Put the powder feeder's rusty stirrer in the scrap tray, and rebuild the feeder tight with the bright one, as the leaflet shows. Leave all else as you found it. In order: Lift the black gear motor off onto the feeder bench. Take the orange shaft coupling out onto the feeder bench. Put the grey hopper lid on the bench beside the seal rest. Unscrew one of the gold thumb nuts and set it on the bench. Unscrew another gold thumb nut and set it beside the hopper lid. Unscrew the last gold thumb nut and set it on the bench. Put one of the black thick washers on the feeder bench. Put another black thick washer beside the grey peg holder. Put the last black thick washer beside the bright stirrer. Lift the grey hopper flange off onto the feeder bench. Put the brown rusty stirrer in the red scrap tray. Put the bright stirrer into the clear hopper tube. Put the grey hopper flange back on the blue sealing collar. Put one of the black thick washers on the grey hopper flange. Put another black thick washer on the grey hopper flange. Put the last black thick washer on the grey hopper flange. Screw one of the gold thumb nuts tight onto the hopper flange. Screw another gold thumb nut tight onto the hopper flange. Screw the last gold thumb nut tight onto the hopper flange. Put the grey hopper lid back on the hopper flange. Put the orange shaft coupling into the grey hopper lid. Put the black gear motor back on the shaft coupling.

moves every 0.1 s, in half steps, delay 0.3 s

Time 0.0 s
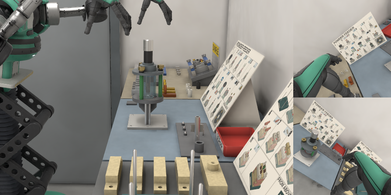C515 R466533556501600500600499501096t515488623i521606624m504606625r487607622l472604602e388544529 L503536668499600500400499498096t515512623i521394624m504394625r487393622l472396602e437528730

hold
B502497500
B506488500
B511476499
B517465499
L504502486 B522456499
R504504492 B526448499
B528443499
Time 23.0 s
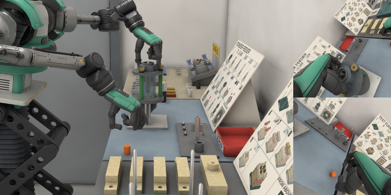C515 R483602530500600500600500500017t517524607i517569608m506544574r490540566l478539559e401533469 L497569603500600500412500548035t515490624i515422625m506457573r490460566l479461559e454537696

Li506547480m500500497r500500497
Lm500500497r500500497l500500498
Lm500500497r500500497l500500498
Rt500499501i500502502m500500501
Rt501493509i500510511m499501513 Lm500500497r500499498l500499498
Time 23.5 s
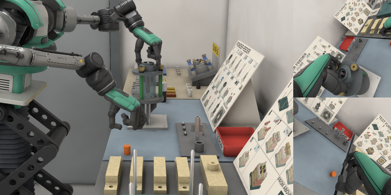C515 R483602530500600500600500500017t517524607i517569608m506544574r490540566l478539559e401533469 L497569604500600500412500548033t515488624i515422625m506457568r490460561l479460555e454537696

Rt502480517i502523517m498514535
Rt501470515i503531513m499545547
Rt499472507i505524504m501554535 Lm500499499r499499499l500499499
Rt497484500i506511499m502542514
Rt497493499i504503499m501525502
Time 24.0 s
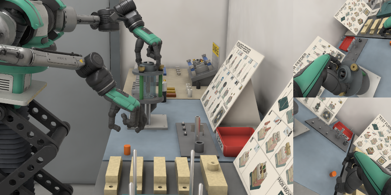C515 R483602530500600500600500500031t518517616i517581620m505545590r490540566l478539559e401533469 L497569603500600500413500549034t515488624i515422625m506457564r491460558l479460552e454537696

Rt498497499 Lm500499500r500498499
hold
Rm500502500 L500498500
L500494500
R504496502t500509501i500497500m500496499 L500488500
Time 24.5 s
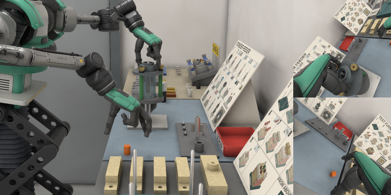C515 R483602530500600500600500500096t515488623i523603625m506605626r490540566l478539559e401533469 L497569603500600500413500549034t515488624i515422625m506456563r490458556l478459551e454537696

R514480512500504500500t500514501i500492500m500491499 L502486499
R526462523500510500500t500516501i500490500m500488500 L500482500
R528440539500516500500t500514501m500487501 L500480500
R525426551500520500500t500514500i501492499m500487500 L498482501
R519418562498522501500t500513500i501490500m500488500e588512524 L500476500e503482498
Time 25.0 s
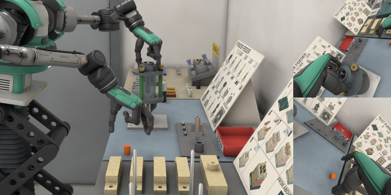C515 R485600531500600500600500498084t515499624i523596627m506600625r490540566l478539559e403534469 L497569603499600500413500549034t515488624i515422625m506455563r490457556l478459551e454537696

R510414564498522501500t500511500i500489500m500488500 L498460504
R499412562497522500500t500510500i500488500m500488500 L494452518
R489414563500524500500t500509500i500488500m500488500 L485458540500498500500
R492416567500524500500t500508500i500488500m500488500 L478480569500496500500
R500424574498524501500t500504499i500497499m500497499e606476572 L470502590500494500500
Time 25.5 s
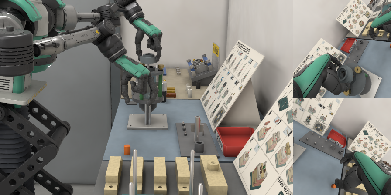C515 R490580545500600500598500479048t515518625i524581626m506580625r490540566l478539559e422537474 L497561604500600500412500548034t515487624i514421625m506455563r490457556l478459551e454533696

R506436585498524501500t500498500i500498500m500499500e604452586 L467518600501494502500
R509446592498524501500t500502500i500496500m500498500e592430593 L467530600501494502500
R510460597498524501500t501516496i499490498m500491498r500500499l501500499e577420600 L470546590501494502500
R510472599500524500500t501500500i500499500m501500500l501500500e560416608 L474564577501494502500
R508482601500524500500t500502500i500498500m500499500r499500500e545418608 L484584556501494502500
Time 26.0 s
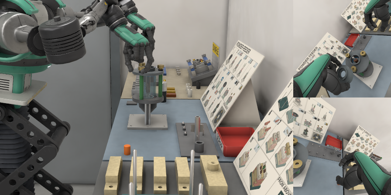C515 R489561564500600500591500459030t515525624i524570625m506570625r490540566l478539559e447533490 L491559624500600500410500545034t515487624i514421625m506455563r490457556l478459551e441533710

R507488592500520500500t499493502i500502501m500502501r500500501l500500501e527422601 L493598539500494500500
R506500572500516500500e515444580 L496604527500494500500
R505512547502510499500e505462555 L495604519500494500500
R503526523502506499500e500476528 L491606515500494500500
R501530507e497484512 L488604514
